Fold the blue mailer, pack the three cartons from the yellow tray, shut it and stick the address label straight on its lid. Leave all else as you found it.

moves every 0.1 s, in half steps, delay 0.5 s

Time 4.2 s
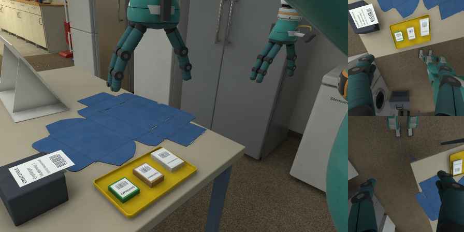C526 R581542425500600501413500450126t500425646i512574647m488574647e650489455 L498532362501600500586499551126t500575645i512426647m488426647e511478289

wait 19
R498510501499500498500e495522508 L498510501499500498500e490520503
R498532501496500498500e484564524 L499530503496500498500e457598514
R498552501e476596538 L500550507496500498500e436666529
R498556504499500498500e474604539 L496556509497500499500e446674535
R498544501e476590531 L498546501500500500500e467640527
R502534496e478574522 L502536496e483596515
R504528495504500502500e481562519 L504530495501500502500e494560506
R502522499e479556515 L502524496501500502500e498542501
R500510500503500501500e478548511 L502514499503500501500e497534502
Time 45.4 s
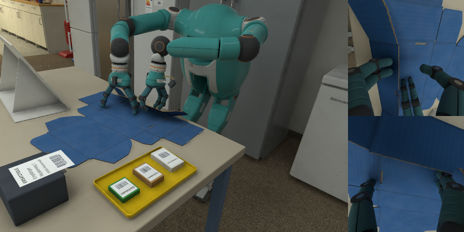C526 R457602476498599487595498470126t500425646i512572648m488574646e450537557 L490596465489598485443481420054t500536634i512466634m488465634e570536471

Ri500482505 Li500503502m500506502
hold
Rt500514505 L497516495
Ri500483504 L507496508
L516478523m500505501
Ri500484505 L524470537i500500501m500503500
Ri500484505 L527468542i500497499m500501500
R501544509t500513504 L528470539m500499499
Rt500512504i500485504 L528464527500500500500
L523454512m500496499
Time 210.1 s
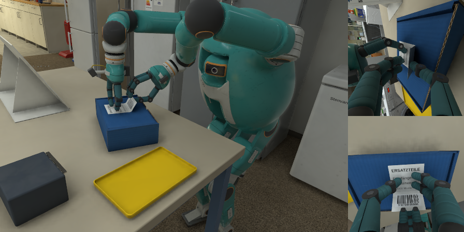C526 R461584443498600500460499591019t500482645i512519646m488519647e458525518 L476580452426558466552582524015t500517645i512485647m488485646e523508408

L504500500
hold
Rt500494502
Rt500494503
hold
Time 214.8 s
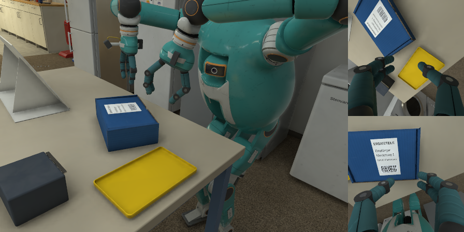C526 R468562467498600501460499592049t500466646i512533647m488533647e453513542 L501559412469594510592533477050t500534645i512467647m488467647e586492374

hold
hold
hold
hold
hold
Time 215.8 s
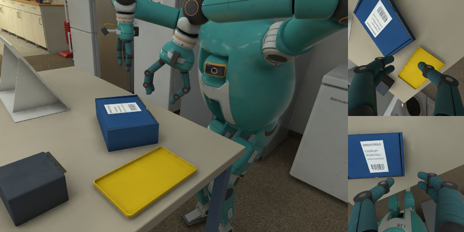C526 R464557475498600501460498591049t500466646i512533647m488533647e453511547 L501559412469594510592533477050t500534645i512467647m488467647e586492374

hold
hold
hold
hold
hold
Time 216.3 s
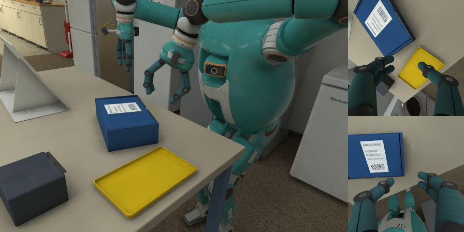C526 R464557475498600501460498591049t500466646i512533647m488533647e453511547 L501559412469594510592533477050t500534645i512467647m488467647e586492374

done
